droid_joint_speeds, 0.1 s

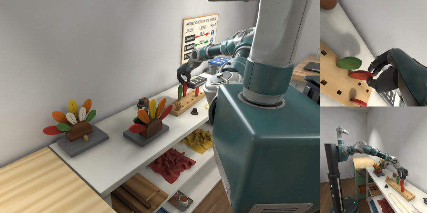R joints 67 124 -101 68 118 -27 -37, 73 -838 121, -21 -28 -94, 82 -57 -1, 11, tips 15 34 125, 24 62 126, 7 58 126, -10 40 66, -22 39 60. Torso joints 712. Base. Camera 244 363 619, -2 -88 -48, -100 2 0

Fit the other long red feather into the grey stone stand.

[0.11, -0.04, -0.17, -0.02, 0.00, 0.10, -0.02, 0.99, 0.000, 0.014, 0.000, 0.000, -0.024, 0.003, 0.000, -0.019, 0.001, 0.000, 0.000, 0.000, 0.000, 0.000, 0.000, 0.000, 0.000, 0.000, 0.00]
